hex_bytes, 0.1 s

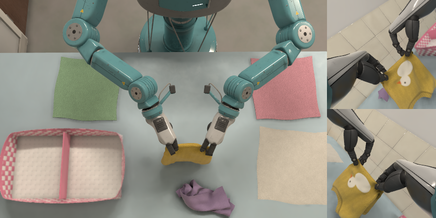R 29 1075 130, 24 88 -41, 30 -47 -83, 0, tips 16 38 125, 20 52 126, 6 51 126. L 132 1075 130, -24 88 -41, 30 47 83, 0, tips 16 -38 125, 21 -54 126, 2 -52 125. Base. Camera 2042, 0 97 23, 100 0 0

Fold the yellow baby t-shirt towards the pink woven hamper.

82578680A800800800FFF80080080080080080080080080082187580B800800800FFF800800800800800800800800800800800800
